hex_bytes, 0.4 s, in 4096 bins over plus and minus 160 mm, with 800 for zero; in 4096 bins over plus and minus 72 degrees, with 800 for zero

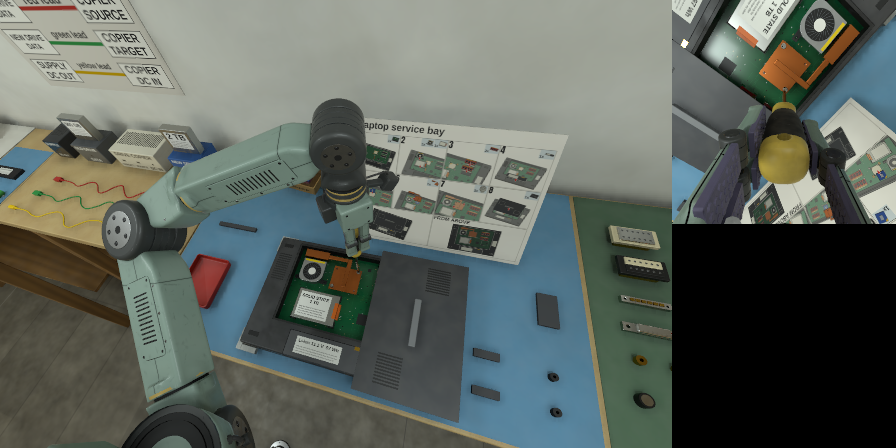R -27 498 295, 0 100 0, -38 0 93, 31. Base. Camera 1562, -10 83 55, 99 12 0

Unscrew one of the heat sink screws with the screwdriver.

7FF81C7FA7FA803D78FFF800800800
